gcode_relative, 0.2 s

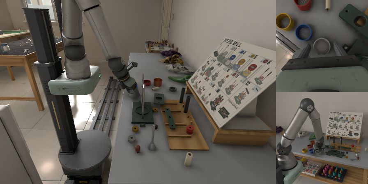R 385 -114 827, 37 33 -87, 67 -75 0, 80. Base. Camera 398 -891 1240, 2 88 -47, 100 -1 3

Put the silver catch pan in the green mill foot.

G91 G1 X0.0 Y0.0 Z-1.3 A0.0 B0.0 C0.0 S49.7
